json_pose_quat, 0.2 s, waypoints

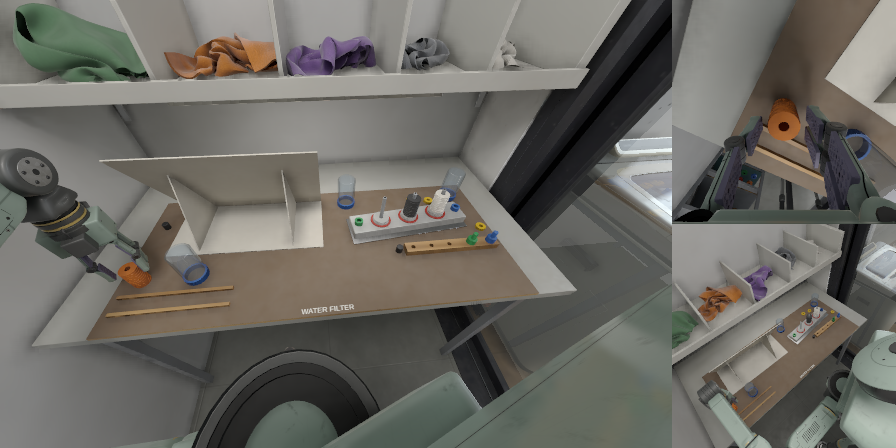R 669 288 874, 0 0 -100, 20 -98 0, 50. Base. Head -24 47. Camera 229 -33 1307, 62 -28 -73, -41 -91 0
{"arm": {"position": [0.669, 0.288, 0.874], "rotation": [0.002, -0.995, -0.100, 0.002], "gripper": 0.050}, "base": [0.000, 0.000, 0.000], "head": [-0.421, 0.821]}

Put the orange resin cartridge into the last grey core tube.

{"arm": {"position": [0.669, 0.288, 0.860], "rotation": [0.002, -0.995, -0.096, 0.002], "gripper": 0.031}}
